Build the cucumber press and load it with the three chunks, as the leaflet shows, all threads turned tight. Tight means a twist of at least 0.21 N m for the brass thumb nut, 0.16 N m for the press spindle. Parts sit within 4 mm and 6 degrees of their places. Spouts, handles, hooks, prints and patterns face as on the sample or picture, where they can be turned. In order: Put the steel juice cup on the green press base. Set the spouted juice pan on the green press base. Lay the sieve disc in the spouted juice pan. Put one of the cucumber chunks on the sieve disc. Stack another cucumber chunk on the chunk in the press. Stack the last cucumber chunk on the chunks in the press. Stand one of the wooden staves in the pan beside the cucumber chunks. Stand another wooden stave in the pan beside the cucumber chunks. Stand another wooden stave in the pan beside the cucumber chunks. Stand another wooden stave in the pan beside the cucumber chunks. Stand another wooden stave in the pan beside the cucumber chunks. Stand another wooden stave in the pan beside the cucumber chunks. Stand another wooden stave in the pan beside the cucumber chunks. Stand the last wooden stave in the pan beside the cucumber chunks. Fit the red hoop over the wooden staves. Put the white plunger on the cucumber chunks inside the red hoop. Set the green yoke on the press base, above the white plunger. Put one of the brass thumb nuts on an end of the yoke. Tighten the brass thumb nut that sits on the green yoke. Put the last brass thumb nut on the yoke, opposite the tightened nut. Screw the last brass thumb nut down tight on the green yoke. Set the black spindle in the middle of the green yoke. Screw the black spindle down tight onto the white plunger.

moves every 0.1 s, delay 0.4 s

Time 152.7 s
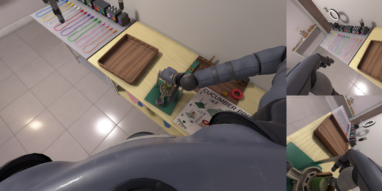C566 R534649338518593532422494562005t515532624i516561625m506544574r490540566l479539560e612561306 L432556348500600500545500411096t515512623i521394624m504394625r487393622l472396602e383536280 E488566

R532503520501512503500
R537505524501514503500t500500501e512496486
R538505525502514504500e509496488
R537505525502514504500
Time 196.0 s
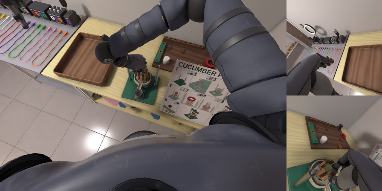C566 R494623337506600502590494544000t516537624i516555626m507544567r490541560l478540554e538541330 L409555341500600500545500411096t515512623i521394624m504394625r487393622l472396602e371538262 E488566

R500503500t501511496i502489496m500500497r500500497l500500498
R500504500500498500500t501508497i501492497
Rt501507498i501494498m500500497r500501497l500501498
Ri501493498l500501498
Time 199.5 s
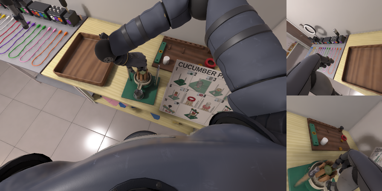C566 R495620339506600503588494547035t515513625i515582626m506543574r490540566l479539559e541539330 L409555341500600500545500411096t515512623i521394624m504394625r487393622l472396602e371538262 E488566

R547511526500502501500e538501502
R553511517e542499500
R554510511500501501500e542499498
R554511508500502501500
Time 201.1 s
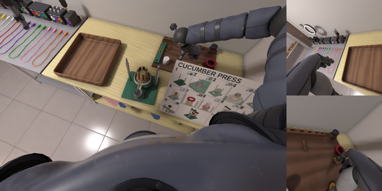C566 R568638369502600500593498538057t515497625i515596626m506543574r490540566l479539560e599548318 L409556341500600500545500411096t515512623i521394624m504394625r487393622l472396602e371539262 E488566

R551513508
R547514507501502500500
R535514505
R521513503
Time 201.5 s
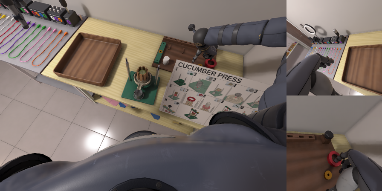C566 R592642373501600500594499535057t515497625i515596626m506543574r490540566l479539560e609550311 L409556341500600501545500411096t515512623i521394624m504394625r487393622l472396602e371539262 E488566

R509510502500500500500
hold
hold
hold
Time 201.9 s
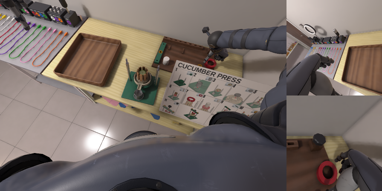C566 R612650376500600500594500533057t515497625i515596626m506543574r490540566l479539560e612554307 L409556341500600500545500411096t515512623i521394624m504394625r487393622l472396602e370539262 E488566

hold
Ri500501500m500500501
Rt500498500i502503500m499501512
Rt500494499i505507499m498514534
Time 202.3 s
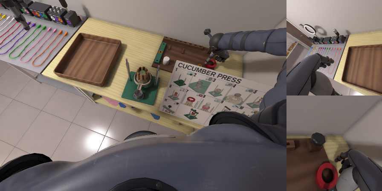C566 R614651377500600500594500533057t515497625i515596626m506543574r490540566l479539560e612555307 L409556341500600500545500411096t515512623i521394624m504394625r487393622l472396602e371539262 E488566

Rt500492499i507508499m499537546
Rt500493499i506506499m501557536
Rm502542516
Rm501527502
Rm500511499
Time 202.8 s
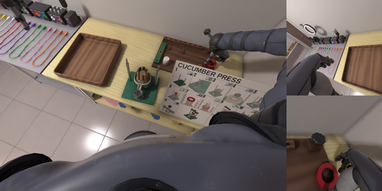C566 R614651377500600500594500533067t515493624i519601625m505549600r490540566l479539560e612555307 L409556341500600500545500411096t515512623i521394624m504394625r487393622l472396602e371539262 E488566

hold
hold
hold
Rm500501500
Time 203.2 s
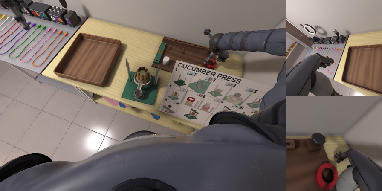C566 R614651377500600500594500533096t515488623i524605624m506602626r490540566l479539560e612555307 L409556341500600500545500411096t515512623i521394624m504394625r487393622l472396602e370539262 E488566

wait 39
R499506500t500509502i500493501m500495500
R499512501
R499514501t500507501i500494501
R500513500i500497500m500496500
R500508500m500496500
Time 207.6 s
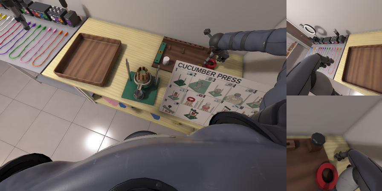C566 R614651377500600500594500533096t515488623i524605624m506606626r490540566l479539560e612555307 L409556341500600500545500411096t515512623i521394624m504394625r487393622l472396602e371539262 E488566

Rm500496500
Rt500504500i500499500m500499500
Rt500503500i500497500m500497500
Rt500504500i500496500m500495500
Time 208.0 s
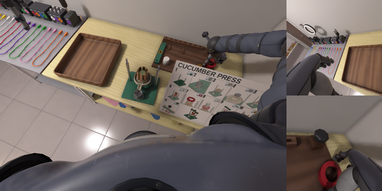C566 R613657377500600500594500533086t515497625i523597626m506600626r490540566l479539560e609558309 L409556341500600500545500411096t515512623i521394624m504394625r487393622l472396602e371539262 E488566

Rt499504500i500496500
Rt499504500i500496500m500495500
Rt500504500i500496500m500495500
Rt500504500i500496500m500495500
Rt500504500i500496500m500495500
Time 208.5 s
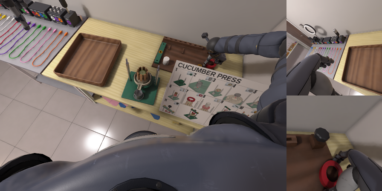C566 R614657377500600500594500533077t515501625i523593626m506594626r490540566l479539560e609558309 L409556341500600500545500411096t515512623i521394624m504394625r487393622l472396602e371539262 E488566

Rt500499500i501500500m501500500
Rt500505500i500498500m500498499r500500499l500500499
Rt501512500i500496500m500496499r500500497l500500498
Rt501516499i499493500m500493499l501500497
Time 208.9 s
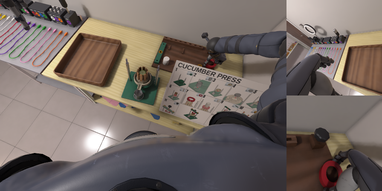C566 R614657377500600500594500533070t515504624i524589625m506589626r490540566l479539560e609558309 L409556341500600500545500411096t515512623i521394624m504394625r487393622l472396602e370539262 E488566

Rr500500497
Rt500515499i499491500m500491499r500500497l501501497
Rr500500497
Rr500500497l500500498
R500498500r500500497l500500498
R500493500e502493499
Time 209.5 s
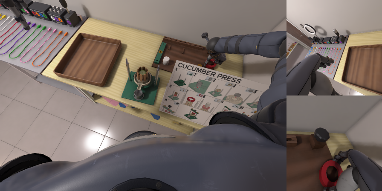C566 R614657377500600500594500533066t515507624i524588625m506588625r490540562l479539556e609558309 L409556341500600500545500411096t515512623i521394624m504394625r487393622l472396602e370539262 E488566

R499484499r500501498l500501498e505490498
R494472498500499501500e511484492
R486462497500497501500e513481490
R473461493500495500500t501515500r500501499l500501499e510481492
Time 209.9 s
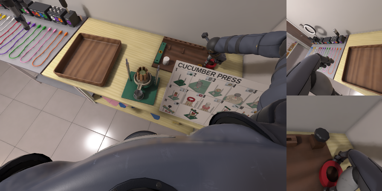C566 R614657377500600500594500533066t515507624i524588625m506588625r490540559l479540553e609558309 L409556341500600500545500411096t515512623i521394624m504394625r487393622l472396602e370539262 E488566

R460467490500493500500e505485496
R450477488500491500500e499490502
R446486487499489500500i499493500r499501499e495493506
R445490487499489500500e490495510
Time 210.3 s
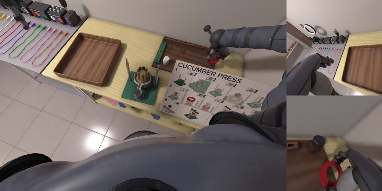C566 R607642375500600500593500537066t515506624i524588625m506588625r490541557l479541552e614549305 L409556341500600500545500411096t515512623i521394624m504394625r487393622l472396602e370539262 E488566

R445490487500489500500
R445490487500490500500
R445491486500490500500
R445490486500489501500e478496518 Le500501500
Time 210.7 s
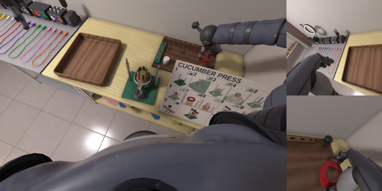C566 R586635370500600500587500550066t515506625i523587625m506588625r490542556l478541551e613546307 L409556341500600500545500411096t515512623i521394624m504394625r487393622l472396602e371539262 E488566

R445490486499489501500e474495519
R445490487499490500500e471496520
R445491487500490500500e468498520
R445490487500489500500e466497519
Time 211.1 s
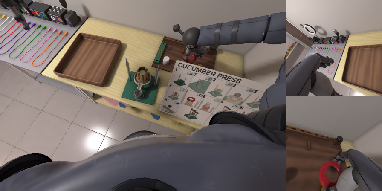C566 R565631365500600501579499561066t515506625i523587625m506588625r490542556l478541551e607546312 L409556341500600500545500411096t515512623i521394624m504394625r487393622l472396602e370539262 E488566

R446490486500489501500e465497517
R447491484500489500500e465500515
R447490482500489500500e463499514 Le501501501
R448490478499490500500e463499512
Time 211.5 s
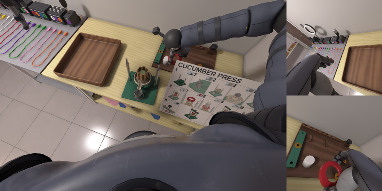C566 R542627360500600500569500572066t515506625i523587625m506588625r490542556l478541551e596544320 L409556341500600500545500411096t515512623i521394624m504394625r487393622l472396602e371540262 E488566

R450490475500490501500e461498510
R457494472500490500500e465499508
R464496474500491500500e468500505 Le500498500
R476504481500494501500
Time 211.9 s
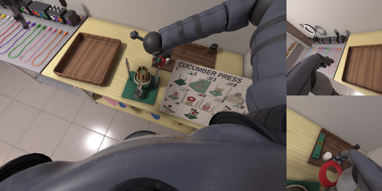C566 R519622352500600500556500583066t515506625i523587625m506588625r490542556l478541551e580543327 L409556341500600500545500411096t515512623i521394624m504394625r487393622l472396602e371539262 E488566

R488509490
R496505498500499500500
hold
hold
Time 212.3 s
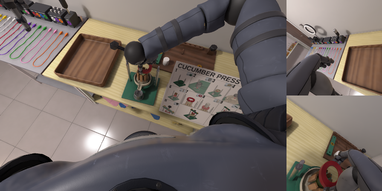C566 R501622342500600500545500589066t515506625i523587625m506588625r490542556l478541551e565543331 L409557341500600500545500411096t515512623i521394624m504394625r487393622l472396602e370539262 E488566

R500500499
hold
R500501499
R501502500
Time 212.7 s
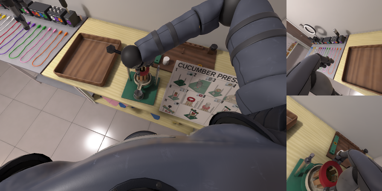C566 R499623340500600500543500590066t515506625i523587625m506588625r490542556l478541551e561545331 L409556341500600500545500411096t515512623i521394624m504394625r487393622l472396602e370539262 E488566

R501503500
R501503500
R500502501
hold
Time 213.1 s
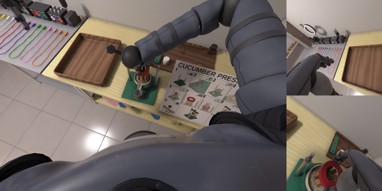C566 R499624340500600500543500590066t515506625i523587625m506588625r490542556l478541551e561545331 L409556341500600500545500411096t515512623i521394624m504394625r487393622l472396602e371539262 E488566

R499499501
R498499499
R498500498
R500500497
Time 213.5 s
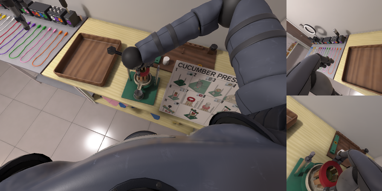C566 R500625341500600500543500590066t515506625i523587625m506588625r490542556l478541551e561546331 L409556341500600500545500411096t515512623i521394624m504394625r487393622l472396602e371539262 E488566

R501500498
R502500499
R503500500
R503500501
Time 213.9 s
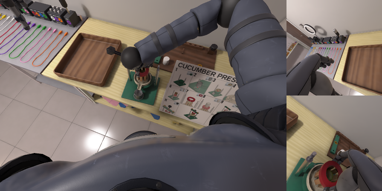C566 R499625340500600500543500590066t515506625i523587625m506588625r490542556l478541551e561546331 L409556341500600500545500411096t515512623i521394624m504394625r487393622l472396602e371539262 E488566

hold
R500500502
R499501501
R498502500
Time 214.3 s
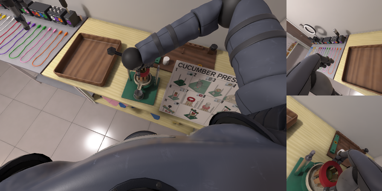C566 R500625340500600500543500590066t515506625i523587625m506588625r490542556l478541551e561546331 L409556341500600500545500411096t515512623i521394624m504394625r487393622l472396602e371539262 E488566

R499503499
R500504499
R500504499
hold
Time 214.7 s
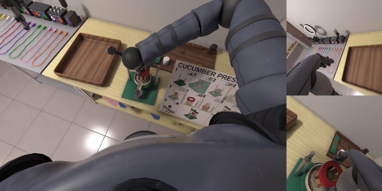C566 R500625340500600500543500590066t515506625i523587625m506588625r490542556l478541551e561547331 L409556341500600500545500411096t515512623i521394624m504394625r487393622l472396602e371539262 E488566

R500501500
hold
hold
hold
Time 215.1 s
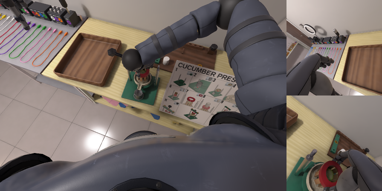C566 R500627340500600500543500590066t515506625i523587625m506588625r490542556l478541551e561548331 L409556341500600500545500411096t515512623i521394624m504394625r487393622l472396602e371539262 E488566

Rt500508500i500496500m500496500
Rt499500500i500499500m500499500
Rt500499500i500502500m500502500
Rt500498500i500503500m500503500
Rt500497500i500504500m500504500
Rt500493500i500507500m500507500r500499502l500499502
Rr501497503l500499504
Rr500499506l500499503
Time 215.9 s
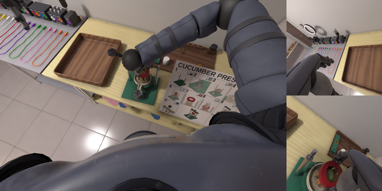C566 R500627340500600500543500590069t515504624i524588625m506588625r490542556l478541551e561548331 L409556341500600500545500411096t515512623i521394624m504394625r487393622l472396602e371539262 E488566

Rr500500504l501499505
Rr500499503
Rr500500502l501499504
Rr500500502l500500502
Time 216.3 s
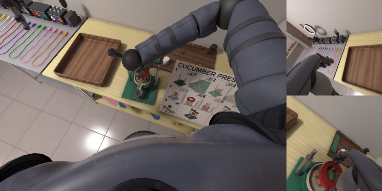C566 R500627340500600500543500590084t515497624i524596625m506596625r490540559l478540554e561548331 L409556341500600500545500411096t515512623i521394624m504394625r487393622l472396602e371539262 E488566

Rr500500502
Rr500500502
hold
R500496500
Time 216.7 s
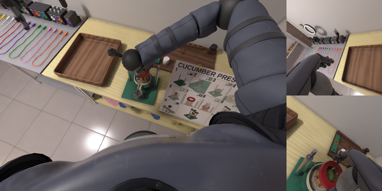C566 R500627340500600500543500590085t515497624i524596625m506596625r490540564l478539559e561548331 L409556341500600500545500411096t515512623i521394624m504394625r487393622l472396602e371539262 E488566

R500490500
R501485500t500508500i500492500m500491500e503488500 Le500500500
R502483500t500512500i500488500m500488500e505485500
R506486506500499500500t500511500i500489500m500488500
R514493514500497500500t500510500i500490500m500495500
R524500524500494500500t500503500i500495500m500495500
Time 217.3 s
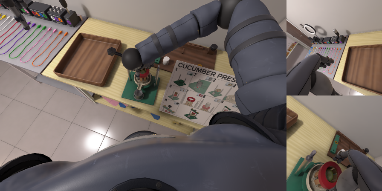C566 R499625340500600500543500590085t515497624i524596625m506596625r490540566l478539559e561547331 L409556341500600500545500411096t515512623i521394624m504394625r487393622l472396602e371539262 E488566

R533504533500491500500t500503500i500496500m500496500
R539507538500490500500t500499500i500499500m501500500
R540508539500490500500t500505500i500497500m500499500e543496486
R540508539500490501500t500502500i500499500m500499500e540497484
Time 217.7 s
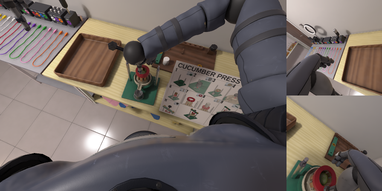C566 R504620344500600500541500591056t515511625i524581626m506584625r490540566l478539559e570542330 L409557341500600500545500411096t515512623i521394624m504394625r487393622l472396602e371539262 E488566

R539508539500490501500t500503500i500498500m500497500e536499484
R538514538500491500500t500500499i500501500m500499500e527504487
R536523535500492500500e520509490
R529533528501493500500e510516495
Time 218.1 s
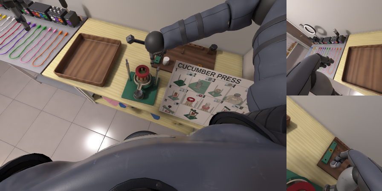C566 R517623358500600500529500596053t515512625i524579626m507581625r490540566l478539559e583541326 L409557341500600500545500411096t515512623i521394624m504394625r487393622l472396602e370539262 E488566

R519539519501495500500e501519500 Le500501500
R509537509t500500501
R502526503
R499515500
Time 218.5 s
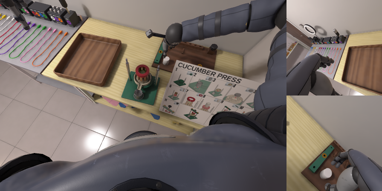C566 R533629374500600499515501599049t515515624i524579626m506579625r490540566l478539559e595542321 L409556341500600500545500411096t515512623i521394624m504394625r487393622l472396602e370539262 E488566

R500506500
hold
R500500499
hold
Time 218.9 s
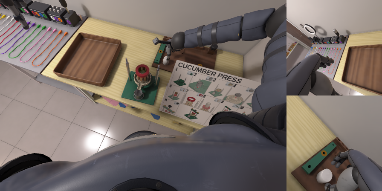C566 R539642379500600500511500599050t515514624i524579626m506579625r490540566l478539559e595549320 L409556341500600500545500411096t515512623i521394624m504394625r487393622l472396602e371539262 E488566

R499502500
R500505500500499500500
R500509500
R500511500
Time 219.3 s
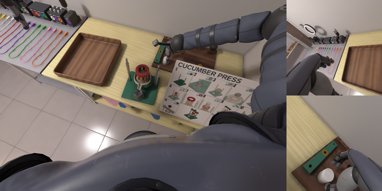C566 R539644379500600500511500599050t515514625i524579626m506579625r490540566l478539559e594550321 L409556341500600500545500411096t515512623i521394624m504394625r487393622l472396602e371539262 E488566

R499511500
R499510499
R499507500
R500503500
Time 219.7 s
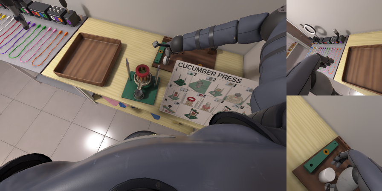C566 R539646379500600500510500599050t515514625i524579626m506579625r490540566l478539559e594552321 L409556341500600500545500411096t515512623i521394624m504394625r487393622l472396602e371539262 E488566

hold
hold
Rt500505500i500495500m500495500
hold
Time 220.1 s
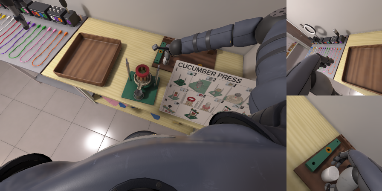C566 R538650379500600500510500599050t515514625i524579626m506579625r490540566l478539559e593554321 L409556341500600500545500411096t515512623i521394624m504394625r487393622l472396602e371539262 E488566

Rt500505500i500495500m500495500
Rt500505500i500494500m500495500
Rt500505500i500494500m500495500
Rt500505500i500494500m500495500
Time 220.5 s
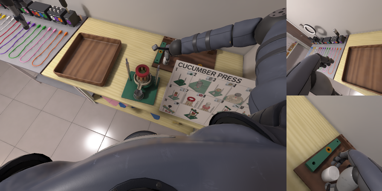C566 R539650379500600500510500599043t515518625i524575626m506576625r490540566l478539559e593555321 L409556341500600500545500411096t515512623i521394624m504394625r487393622l472396602e371539262 E488566

Rt500502500i500499500m500499500
Rt500508498i499497499m500498499r500500499
Rt501514497i499495498m500496498r500500497l501500497
Rt501516496i499492498m500493498
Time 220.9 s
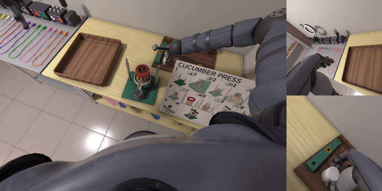C566 R539650379500600500510500599034t515521625i524570626m506571626r490540566l478539559e593555321 L409556341500600500545500411096t515512623i521394624m504394625r487393622l472396602e371539262 E488566

Rt501514497r500500497
Rt501515497m500492498r500500497l500500498
Rl500500498
Rr500500497l500501498
hold
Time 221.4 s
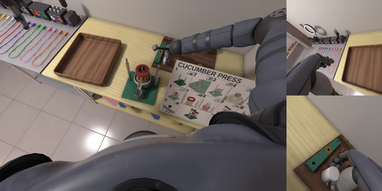C566 R539650379500600500510500599033t515523624i524570625m506571625r490540563l479539557e593555321 L409556341500600500545500411096t515512623i521394624m504394625r487393622l472396602e371539262 E488566

R500496500r500501497l500501498
R500491499e501493500
R497481496e502488500
R491471491r500501499l500501498e504484499
R484465485e504481499
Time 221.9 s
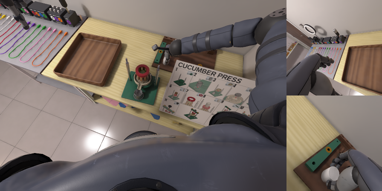C566 R539650379500600500510500599032t515523625i524570625m507571625r490540559l479540554e593555321 L409556341500600500545500411096t515512623i521394624m504394625r487393622l472396602e371539262 E488566

R477464477e500482501
R472466472r499501499e496483502
R469469469e490484505
R468470468
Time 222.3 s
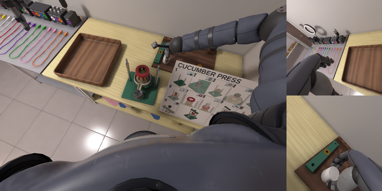C566 R537644377500600500510500599032t515523625i524570625m507571625r490541557l478541552e594551321 L409557341500600500545500411096t515512623i521394624m504394625r487393622l472396602e370539262 E488566

R468471468
R468471469
R468472468e477486508
R468474468e473485509
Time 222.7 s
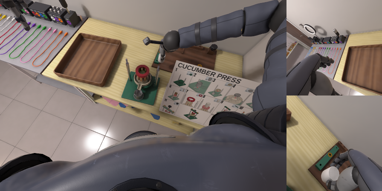C566 R524628365500600500510500599032t515523625i524570625m507571625r490542556l478542551e591542323 L409557341500600500545500411096t515512623i521394624m504394625r487393622l472396602e370539262 E488566

R468476469e471487509
R472485473e473492508
R479499478
R486508487
